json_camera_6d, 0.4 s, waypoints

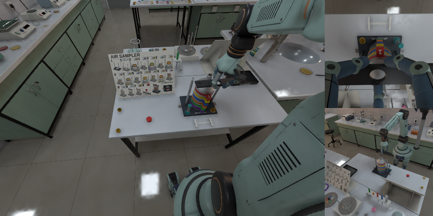R 261 -112 542, 0 56 83, -91 -35 24, 42, tips 0 -27 145, 20 7 145, -35 19 147. Base. Head -12 56. Camera 679, 0 -56 -83
{"arm": {"position": [0.261, -0.112, 0.542], "rotation": [-0.422, 0.752, -0.506, -0.907, -0.349, 0.237], "gripper": 0.042, "thumb": [0.000, -0.027, 0.145], "index": [0.020, 0.007, 0.145], "middle": [-0.035, 0.019, 0.147]}, "base": [0.000, 0.000, 0.000], "head": [-0.210, 0.976]}

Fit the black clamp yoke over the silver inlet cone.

{"arm": {"position": [0.254, -0.174, 0.562], "rotation": [-0.414, 0.756, -0.507, -0.910, -0.347, 0.225], "gripper": 0.027, "thumb": [0.000, -0.023, 0.144], "index": [0.010, 0.006, 0.142], "middle": [-0.019, 0.012, 0.143]}, "base": [0.000, 0.000, 0.000], "head": [-0.210, 0.977]}
